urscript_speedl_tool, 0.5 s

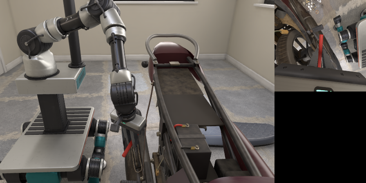R -19 563 696, 10 95 28, -84 -7 54, 16. Camera 1145, 0 43 90, 100 0 0

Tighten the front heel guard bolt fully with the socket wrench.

speedl(in_tool([0.047, -0.006, -0.001, 0.00, -0.01, -0.18]), a=5)
rq_move(254)
